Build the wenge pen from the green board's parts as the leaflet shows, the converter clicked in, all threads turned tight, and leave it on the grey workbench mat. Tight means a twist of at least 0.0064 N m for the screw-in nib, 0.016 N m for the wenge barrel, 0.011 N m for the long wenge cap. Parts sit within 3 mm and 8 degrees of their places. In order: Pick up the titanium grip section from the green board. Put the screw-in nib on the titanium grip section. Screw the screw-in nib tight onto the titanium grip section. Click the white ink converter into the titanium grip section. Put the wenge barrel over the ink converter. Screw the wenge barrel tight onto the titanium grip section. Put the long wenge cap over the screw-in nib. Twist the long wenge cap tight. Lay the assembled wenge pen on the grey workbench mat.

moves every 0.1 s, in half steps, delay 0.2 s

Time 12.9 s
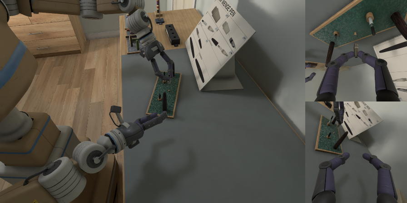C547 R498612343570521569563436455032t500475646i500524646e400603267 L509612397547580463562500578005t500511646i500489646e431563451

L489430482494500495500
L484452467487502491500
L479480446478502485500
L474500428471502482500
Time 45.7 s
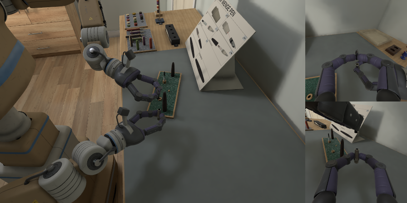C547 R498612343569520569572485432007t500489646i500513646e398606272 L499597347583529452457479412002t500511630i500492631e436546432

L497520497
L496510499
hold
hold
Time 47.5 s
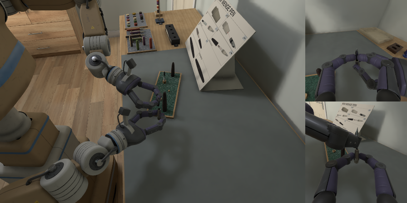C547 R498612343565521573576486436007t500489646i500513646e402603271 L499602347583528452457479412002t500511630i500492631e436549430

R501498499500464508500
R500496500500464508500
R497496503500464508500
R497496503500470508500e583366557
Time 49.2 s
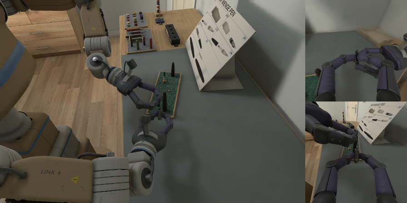C547 R499612343524525594597496476007t500489646i500513646e427568281 L500603346583528452457477413002t500511630i500492631e436550430

L497500500
hold
hold
L497500500495498493500
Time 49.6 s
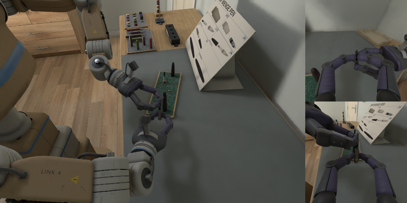C547 R499612343524525594597496476007t500489646i500513646e427568280 L500603346583526450457474414002t500511630i500492631e436551430

L497504500491498489500
L496502502494498492500
hold
L497498500
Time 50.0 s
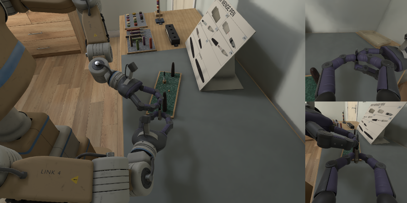C547 R499612343524525594597496476007t500489646i500513646e427568280 L500604346584521450456472414002t500511630i500492631e436554428

L499502499
L499504499
L497502500
L497502500
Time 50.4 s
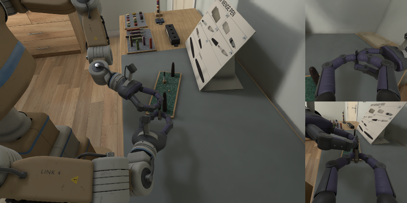C547 R499612343524525594597496476007t500489646i500513646e427568280 L500605345585520451457473414002t500511630i500492631e435554427

L497502500
hold
L497498500
hold
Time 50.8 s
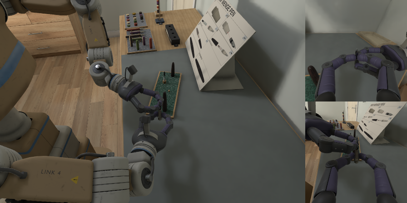C547 R499612343524525594597496476007t500489646i500513646e427568280 L500606345585520451457472414002t500511630i500492631e435555427

hold
Lt500499499
L497496500499500499500t500499500i500501500
Lt500501500i500499500
Lt500503500i500496500
Lt500506500i500494500
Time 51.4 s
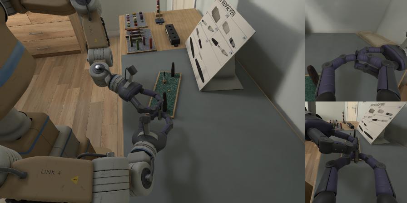C547 R499612343524525594597496476006t500489646i500513646e427568280 L500606345585520451457472414002t500511630i500492631e435555426

L497498503t500510501i500487500
L490494508t500508500
L481490512i500493500
L474484517i500497500
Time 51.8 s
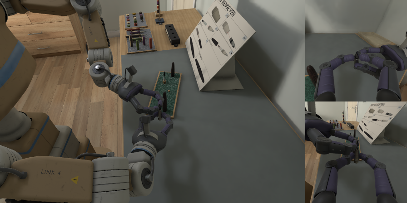C547 R499612343524525594597496476007t500489646i500513646e427568280 L500606345585520451457472414018t500518630i500484631e435555427

L471478520
L467470524
L463464526
L467468524
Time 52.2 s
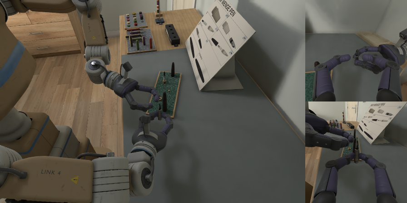C547 R499612343524525594597496476007t500489646i500513646e427568280 L495603349585520451457472414026t500522630i500479631e436550431

L477478517
L489488509
hold
hold
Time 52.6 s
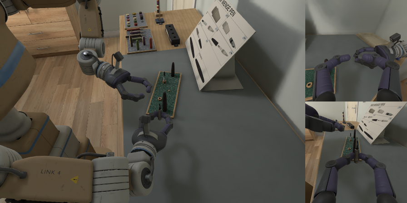C547 R498612343524525594597496476007t500489646i500513646e427568280 L490598353585520451457472414026t500522630i500479631e435546434

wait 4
L496498499
hold
hold
hold
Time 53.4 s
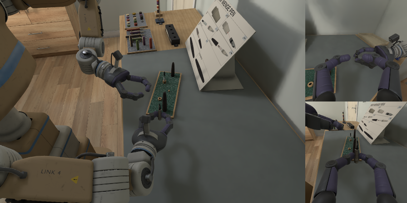C547 R499612343524525594597496476007t500489646i500513646e427568281 L490597353585520451457472414026t500522630i500479631e435546434

Lt500502502i500498502
Lt500512511i500487511
Lt500530517i500468517
Lt500543514i500459514
Lt500536506i500464506
Lt500524499i500475499
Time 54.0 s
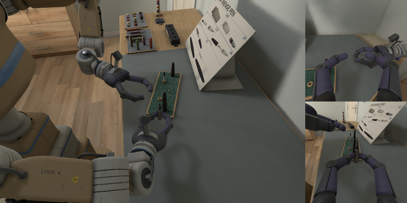C547 R499612343524525594597496476007t500489646i500513646e427568281 L490597353585520451457472414067t500542645i500458645e435546434

hold
hold
hold
L497496503492498509500t500488500i500511500
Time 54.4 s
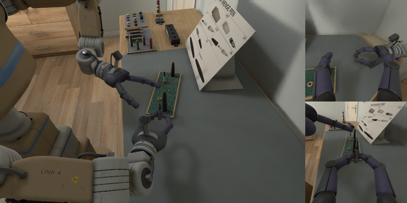C547 R499612343524525594597496476007t500489646i500513646e427568281 L490597353585520451457472414126t500574646i500427647e435546434

L496494504482498519500i500512500
L496492507473496530500t500489499i500511499
R493496502500502500500 L496490507465496536500t500493499i500510499
R492498503500506494500e494514483 L498488509462494541500t500494500i500511500
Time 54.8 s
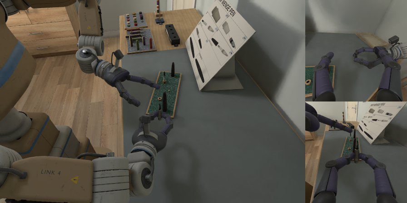C547 R499612343524525594597496476007t500489646i500513646e427568281 L489597353583523450460462416110t500563647i500437647e435547440

R490496505498508487500e487530467 L497490506462492541500t500495500i500512500
R489494501495508482500e475550456 L497490506465490541500t500495500i500512500
R490494499493510480500e465564458 L497492506465490541500t500493500i500511500
R491494498492512479500e462564468 L497490506467490543500t500492500i500512500
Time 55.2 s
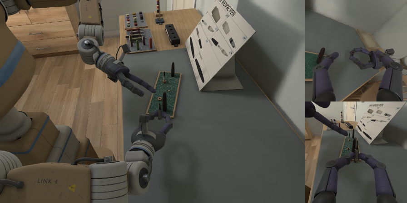C547 R499612344529525592596490472007t500489646i500513646e424575274 L489596354578532447480432429090t500556646i500450647e432550448

R492494500493512478500 L497490506467488543500t500492500i500512500
R493496502493512478500 L497490506468486544500t500492500i500512500
R494496503493512480500 L499490507469484542500t500492500i500512500
R494496500492512479500 L499490507471482544500t500492500i500512500
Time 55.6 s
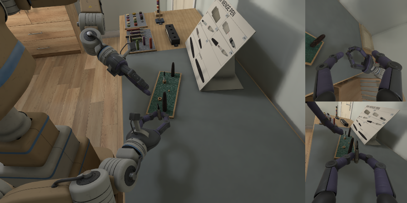C547 R498612343540525588591475466007t500489646i500513646e415587268 L489595355571542444508415448067t500546646i500463647e431550451

R493496502492512479500 L497490506471482544500t500489500i500512500
R493496502491512481500 L497490503472482545500t500488500i500507500
R496496502491514481500 L499490504472480545500t500488500i500506500
R496498502491514481500 L499490504474478544500t500488500i500504500
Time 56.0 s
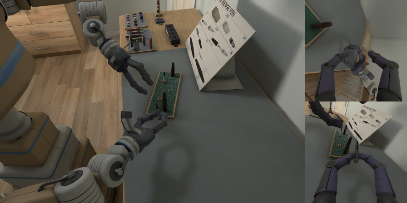C547 R498612343551523583583460460007t500489646i500513646e409595266 L489593357564551442540414469042t500535646i500477647e431549452

R494498503491512481500 L497492506477478544500t500499499i500503499
R494498503489512482500 L497492503478476545500t500496499i500509498
R496498502489512482500 L499492501478476545500t500498500i500502500
R496498502491512483500 L500492503478474545500t500494499i500505498
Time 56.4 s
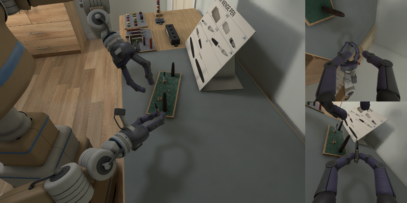C547 R498611343561521576572446457007t500489646i500513646e403600266 L489592358555559441569428492027t500525646i500482646e431548451

R496498502491510486500 L499494504479474543500t500497501i500497501
L499494501482472543500t500499500i500499500
L499494501484472545500t500498499i500504499e507486477
L500494500484472545500t500498500i500498501
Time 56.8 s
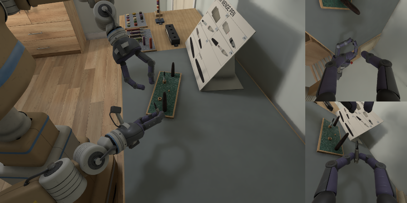C547 R497612343569520569563436456007t500489646i500513646e400603267 L489592358546566441587454516019t500520646i500485646e432547448

L500496500485472540500i500497501
L500500500491480527500
R497496500 L501504499496490513500
L504510493
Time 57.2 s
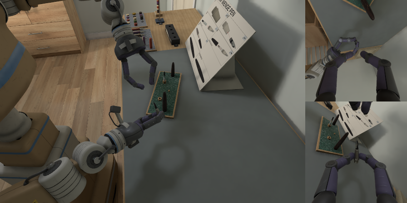C547 R497612343569520569563436455007t500489646i500513646e400603267 L489591358537572441591484538018t500518646i500484646e434545444

L506518487
L508522485
L508522483
L508522483500500500500
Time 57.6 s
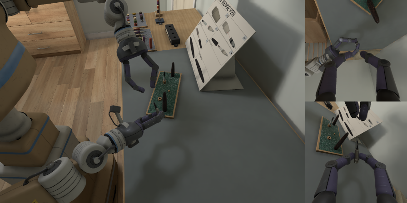C547 R497611343569520569563436455007t500489646i500513646e400603267 L490595356536573442591488540019t500518646i500483647e434547441

L508522483
L506524484
L506522484
L508520485
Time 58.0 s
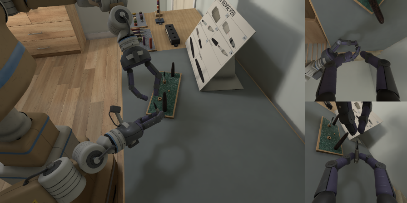C547 R497611343569520569563436455007t500489646i500513646e400603267 L493600353535573442591488540019t500518646i500482647e435549437

L505516488
L501508493
hold
hold
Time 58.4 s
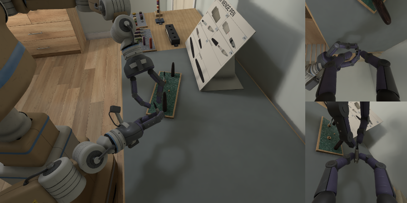C547 R497611343569520569563436455007t500489646i500513646e400603267 L494605350535573442591488540019t500518646i500482647e435551434

hold
hold
L501498501507510493500t500495500i500505500
L504496501511520485500
L503496500512524484500t500495500i500505500
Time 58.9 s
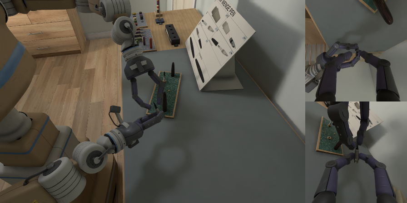C547 R497611343569520569563436455007t500489646i500513646e400603267 L495605350536573442591487539019t500518646i500483647e435551433

L499496499512524484500t500495500i500505500
L497496500508516488500t500495500i500505500
L497496500t500495500i500505500
Lt500495500i500503500
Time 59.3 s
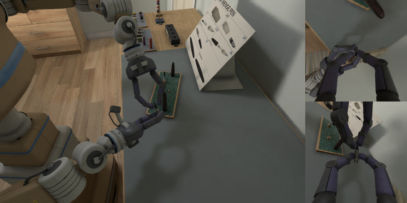C547 R497611343569520569563436455007t500489646i500513646e400603267 L495604349534574442594474522006t500511646i500488647e436549432

Lt500498499i500504498
Lt500495497i500511495
Lt500491495i500517492
Lt500490495i500517492
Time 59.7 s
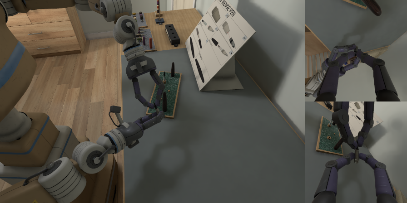C547 R497612343569520569563436455007t500489646i500513646e400603267 L495604349534574442594473521002t500509646i500490647e436549432

hold
L497498500
L499500499501504499500
L499500499507512490500
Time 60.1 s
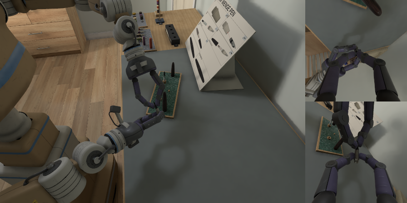C547 R497611343569520569563436455007t500489646i500513646e400603267 L495605349534574442594473521000t500508645i500491646e436549432

L497498500511522483500
L497498500512528478500
L499498501512528478500
L499498501513528477500
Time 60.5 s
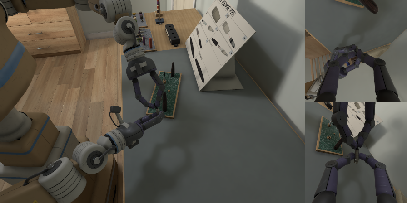C547 R497612343569520569563436455006t500490646i500513646e400603267 L495605349534574442593464509000t500508645i500491646e436548431

L497498500516532474500
L497498500522550461500
L497498500533570446500
L497498500538582437500
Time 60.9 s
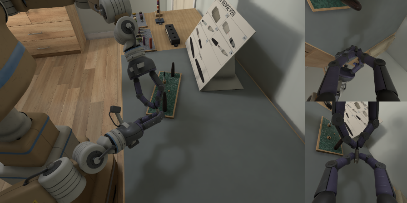C547 R498612343569520569563436455006t500490646i500513646e400603267 L496605349534574442584448484000t500508645i500491646e436545432

L497498500538584435500
L497498500539586433500
L497498500539586433500
L497498500539584433500
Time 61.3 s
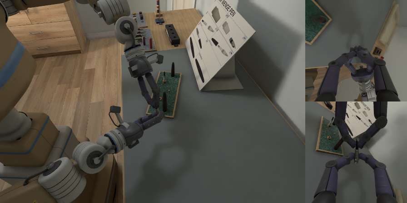C547 R497612343569520569563436455006t500489646i500513646e400603267 L496605349534574442531433432000t500508645i500491646e435539431

L497498500538584435500e496468480
L497498500539584436500
L497498500539586433500
L496500502538582435500
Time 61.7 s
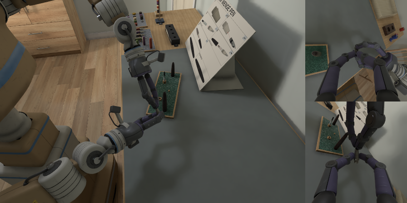C547 R497612343569520569563436456006t500489646i500513646e400603267 L496605349534574442456458420000t500508645i500491646e434531428

L499498501537580439500
L499498501524550462500
hold
hold
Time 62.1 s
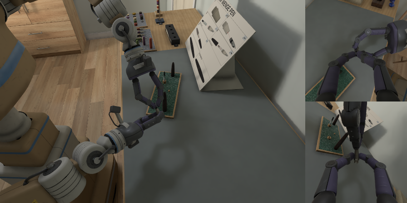C547 R497612343569520569563436456006t500489646i500513646e400603267 L496605349534574443411506455000t500508645i500491646e433527424

L497498500500500500500
hold
Lt500493497i500512495
Lt500498499i500504498
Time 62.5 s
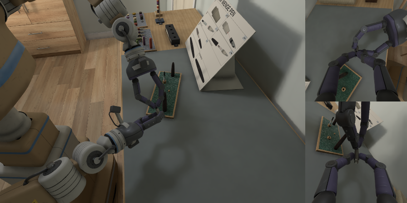C547 R497612343569520569563436456006t500489646i500513646e400603267 L496605349534574443409510459000t500508645i500491646e433527424

Lt500501500i500499500
Lt500503500i500497500
L499498501496494504500t500505500i500495500
L499498501483466525500t500509500i500491500
L499496501470436548500i500493500
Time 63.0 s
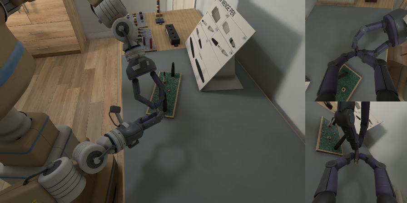C547 R497611343569520569563436455006t500489646i500513646e400603267 L496605349534574442410508457007t500511646i500488646e433527424

L496496502462420563500
L496496502462416565500
L497498500462416565500
L497498500462416565500
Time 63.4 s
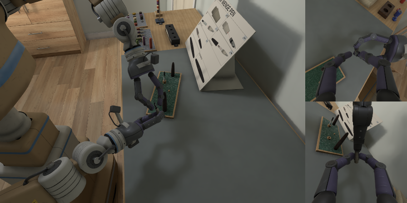C547 R497611343569520569563436455006t500489646i500513646e400603267 L496605349534574442448464423021t500519646i500482646e434532428

L497498500459416566500
L499496501461416564500
L497496503462414565500
L496496502462416565500
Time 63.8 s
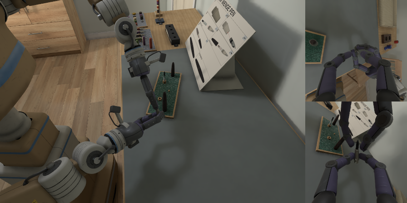C547 R497611343569520569563436455006t500489646i500513646e400603267 L496605349534574442521434428021t500519646i500481646e435539431

L496498499461416564500
L497498500461416567500
L499498501462416565500
L497498500462416565500
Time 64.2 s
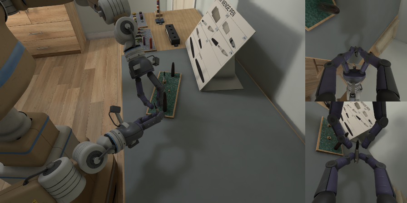C547 R497611343569520569563436455006t500489646i500513646e400603267 L496605349534574442581445478021t500519646i500481646e436545431

L497498500461416564500
L496496499462418563500
L496496502462416565500
L497496500462418565500
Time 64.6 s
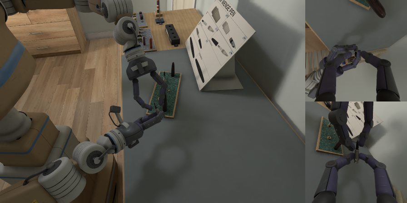C547 R497611343569520569563436455006t500489646i500513646e400603267 L496605349535574442590491542021t500519646i500481646e436552431

Rt500520490i500470483 L497498500461416567500
L497498500461416564500
L496498502462416563500
L496496502462414565500
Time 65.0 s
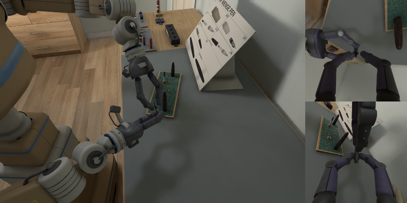C547 R497612343569520569563436455006t500489646i500513646e400603267 L496605349534574442544542579021t500519646i500481646e435557429

L497496500462418565500
L497496500461418564500e498516485
L496498502461416564500
L497496500461416564500
